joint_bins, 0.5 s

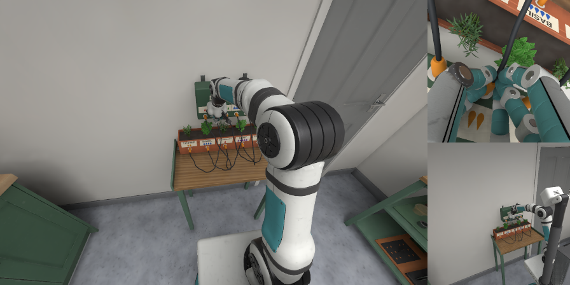R joints -8 14 92 -5 45 -51, 699 71 284, 48 0 -88, 41 88 22, 4, tips 0 -17 148, 13 -5 147, 4 0 149, -3 8 151, -18 -11 144. Torso joints 580. Base. Camera 21 176 732, 72 -10 -68, -14 -99 0

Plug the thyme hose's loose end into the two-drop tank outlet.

128 130 127 127 118 130 0 128 126 129 132 126 131 130 132 130 126 132 131 124 127 130 128 128 128 128
